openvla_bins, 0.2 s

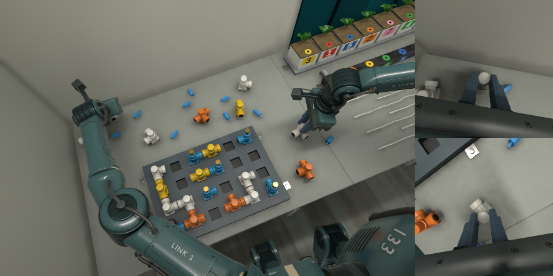R 295 -37 814, -15 43 89, -2 -90 43, 20. L -321 -94 855, -15 -18 97, 94 -32 9, 20. Base. Camera 798, -6 -44 -90

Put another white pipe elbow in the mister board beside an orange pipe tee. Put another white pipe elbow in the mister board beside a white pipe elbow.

126 123 118 128 129 129 40 147 129 102 130 139 152 40 128 128 128
